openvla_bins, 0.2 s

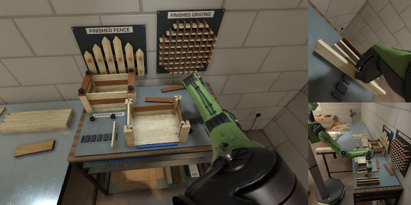R 285 35 853, 2 80 60, 98 -13 14, 5, tips 15 37 124, 23 57 125, 7 57 125, -10 42 56. Base. Head -35 47. Camera 1603, 0 -68 -73

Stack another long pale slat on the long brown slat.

110 102 115 125 110 115 0 128 128 128 128 128 128 128 128 128 128 128 128 128 128 128 128 128
